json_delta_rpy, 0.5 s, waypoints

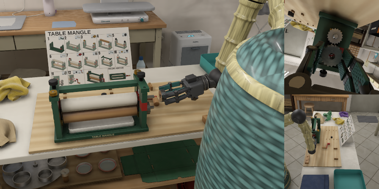R 523 -461 134, 67 71 -22, -73 68 0, 47. Base. Camera 65 462 706, 46 -74 -49, -84 -54 2

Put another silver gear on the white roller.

{"arm": {"position": {"x": 11.7, "y": 16.4, "z": 2.1}, "rotation": {"roll": -0.3, "pitch": 0.0, "yaw": 0.0}, "grip": 0.34}, "base": {"forward": 0.1, "left": 0.0, "turn_left": 0.0}}
